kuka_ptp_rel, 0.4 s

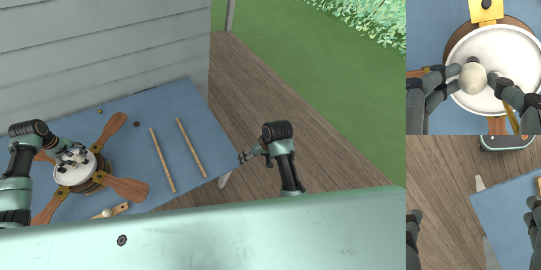R joints -9 10 119 10 -109 -85, 358 -269 246, 0 0 -100, 0 100 0, 126, tips 0 -75 146, 12 74 147, -12 74 147. L joints 12 42 72 41 -89 -49, 455 539 228, 0 0 -100, -79 61 0, 30, tips 0 24 146, 12 -23 147, -12 -22 146. Torso joints 931. Base. Camera 119 -5 916, 50 -5 -87, -10 -99 0

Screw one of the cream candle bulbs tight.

L: PTP_REL {A1 -0.35, A2 0.15, A3 0.48, A4 0.25, A5 0.08, A6 42.82}
L: GRIP(37.8)
L: SET_thumb({thumb_x 0.0, thumb_y 2.7, thumb_z 0.1})
L: SET_index({index_x 0.0, index_y -2.9, index_z 0.1})
L: SET_middle({middle_x 0.0, middle_y -3.0, middle_z 0.1})
